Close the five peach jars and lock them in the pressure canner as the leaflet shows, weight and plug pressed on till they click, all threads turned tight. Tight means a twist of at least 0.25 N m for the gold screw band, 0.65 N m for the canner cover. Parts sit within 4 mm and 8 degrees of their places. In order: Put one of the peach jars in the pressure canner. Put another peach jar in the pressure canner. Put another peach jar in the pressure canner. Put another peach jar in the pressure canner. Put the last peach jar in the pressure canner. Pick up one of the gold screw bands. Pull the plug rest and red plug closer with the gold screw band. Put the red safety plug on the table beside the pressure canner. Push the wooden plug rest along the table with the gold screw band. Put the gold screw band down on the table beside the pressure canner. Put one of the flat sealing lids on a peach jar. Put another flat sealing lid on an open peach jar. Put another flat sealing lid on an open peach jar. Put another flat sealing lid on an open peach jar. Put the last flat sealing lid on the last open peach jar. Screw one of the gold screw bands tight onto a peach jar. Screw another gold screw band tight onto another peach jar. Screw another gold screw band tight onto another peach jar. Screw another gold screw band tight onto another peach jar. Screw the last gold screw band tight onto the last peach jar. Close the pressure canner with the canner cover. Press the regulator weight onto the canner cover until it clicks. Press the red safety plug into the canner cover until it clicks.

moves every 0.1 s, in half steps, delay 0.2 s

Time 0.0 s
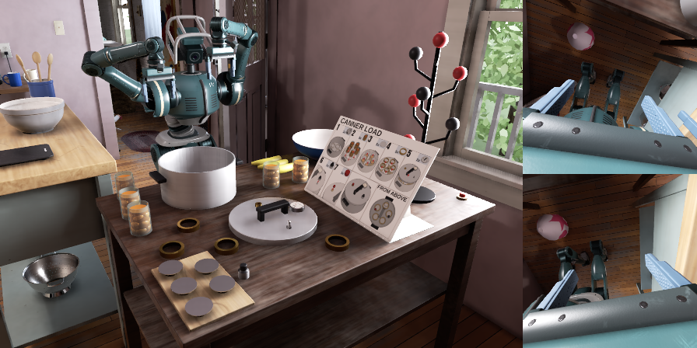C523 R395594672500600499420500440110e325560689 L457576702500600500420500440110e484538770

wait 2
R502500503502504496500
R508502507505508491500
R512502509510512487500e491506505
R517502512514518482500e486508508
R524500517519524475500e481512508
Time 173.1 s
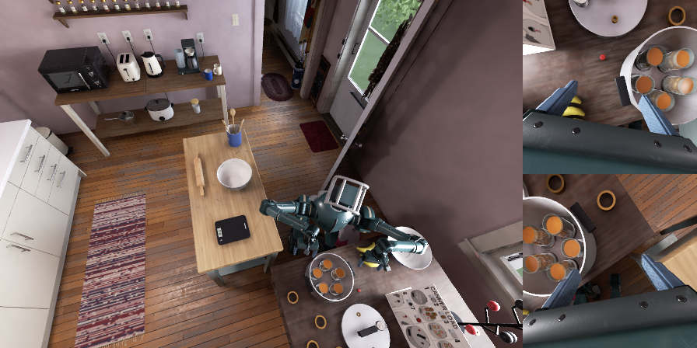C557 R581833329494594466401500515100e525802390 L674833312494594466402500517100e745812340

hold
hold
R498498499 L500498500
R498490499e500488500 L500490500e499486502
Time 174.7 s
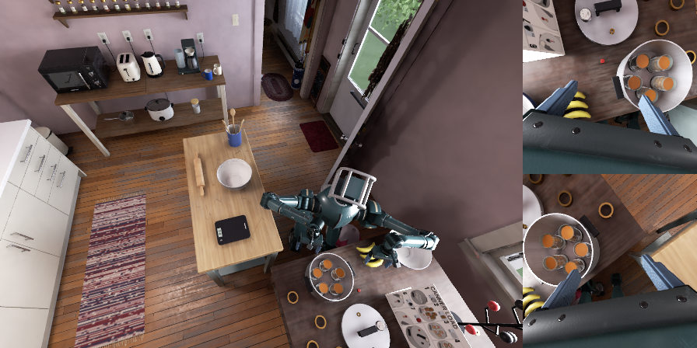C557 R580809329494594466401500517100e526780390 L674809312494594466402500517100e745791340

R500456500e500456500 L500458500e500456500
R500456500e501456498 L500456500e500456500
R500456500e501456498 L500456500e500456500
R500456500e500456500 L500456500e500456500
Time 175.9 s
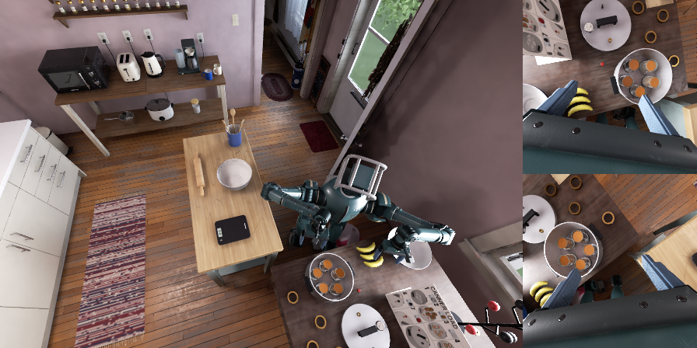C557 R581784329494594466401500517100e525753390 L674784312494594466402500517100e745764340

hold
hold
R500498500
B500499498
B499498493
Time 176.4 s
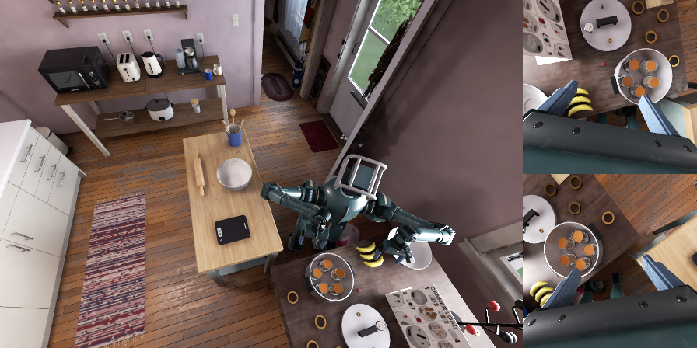C557 R581784329494594466401500517100e525753390 L674784312494594466402500517100e745764340

B498496488
B497493482
B496491476
B495489471
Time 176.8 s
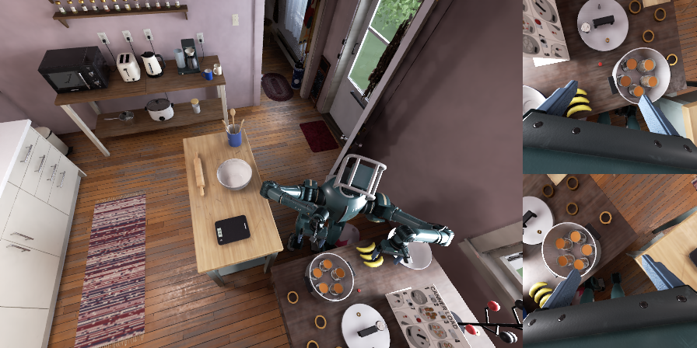C557 R577784331493594466402500520100e524753393 L671784312493594467402500520100e743764339

B494488466
B493486460
B492484455
B492482450
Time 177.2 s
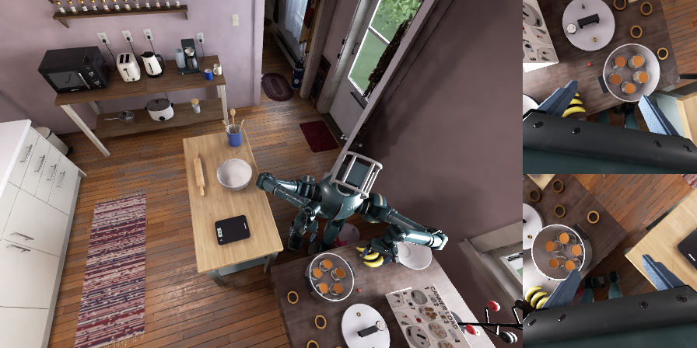C557 R566784341490594467404500528100e519753406 L657784313490594467404500529100e733764334

B491481446
B490480442
B489478437
B488477433
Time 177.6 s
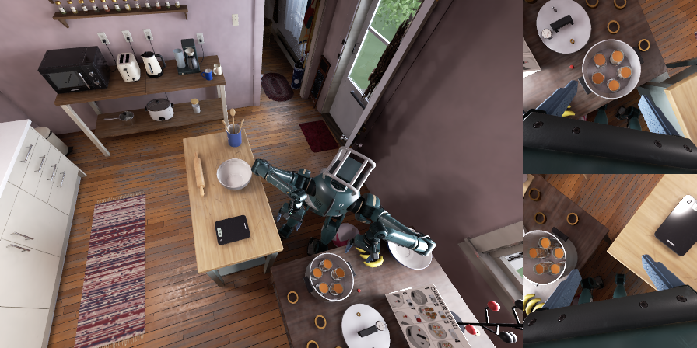C557 R549784359486594469410500543100e512753429 L634784317485594469410500543100e714764327

B487475430
B487474427
B486473424
B486473421
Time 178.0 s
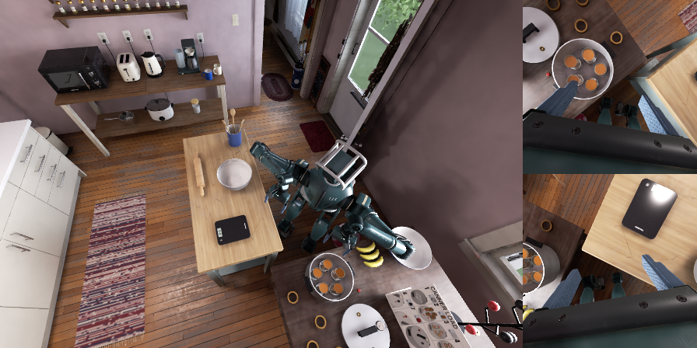C557 R531784386480594472420500560100e509753461 L607784328479594473420500560100e687764322

B485472419
B485471416
B484470415
B484470414
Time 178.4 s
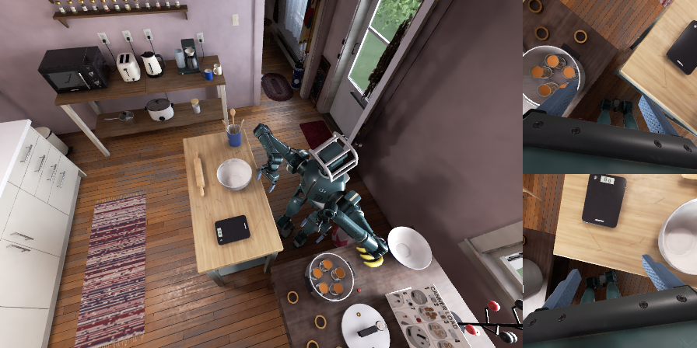C557 R517784422474594478436500577100e513753499 L577784348474594479437500577100e654764323

B484470413
B484470412
B484469412
B484469413
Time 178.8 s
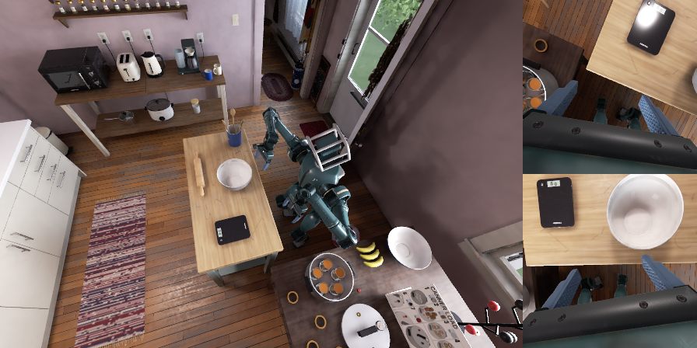C557 R512784464469594485458500591100e528753539 L551784377469594486458500591100e619764333

B484470413
B484470414
B485471416
B485471417
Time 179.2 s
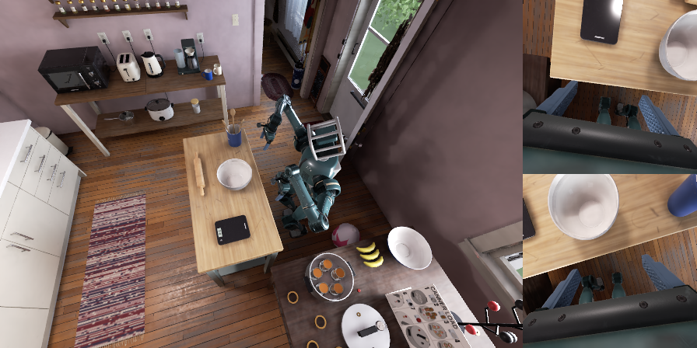C557 R518784506466594494483501599100e554753575 L534784412466594494483500599100e588764351

B485472419
B486473422
B487474425
L501500498 B487475428
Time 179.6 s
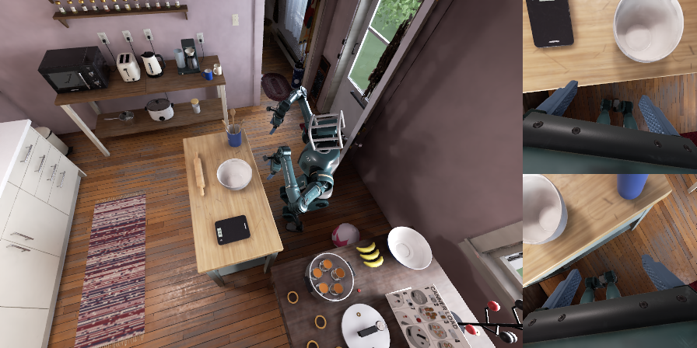C557 R534784543466594502508501600100e585753601 L526784448466594503508500600100e563764376

B487475430
B488476434
B489478438
B490480443
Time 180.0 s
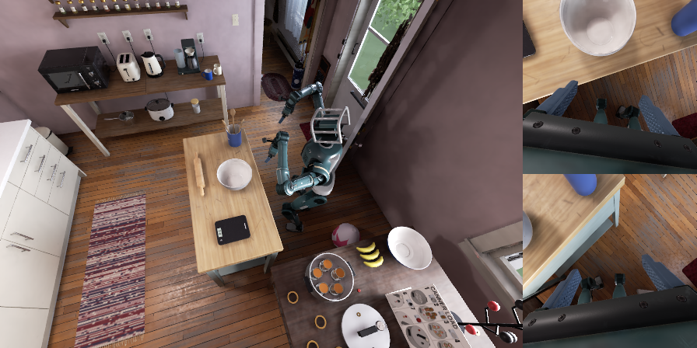C557 R554784571467594509529500596100e617753617 L527784479467594510529500596100e548764402

B491482447
B492483452
B493485457
B494486461
